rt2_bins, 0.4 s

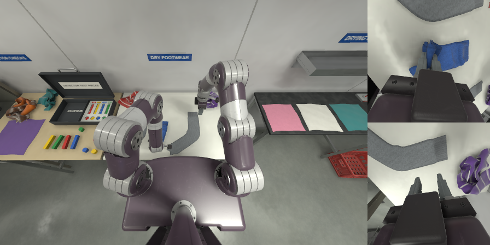R 504 -113 999, 0 0 -100, 100 -4 0, 42. L 331 200 883, 48 25 -84, 82 -46 34, 15. Base. Head 0 60. Camera 9 0 1691, 50 0 -87, 0 -100 0

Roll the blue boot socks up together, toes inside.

0 128 128 128 128 128 128 141 128 128 128 123 120 128 236 128 128 128 128 128
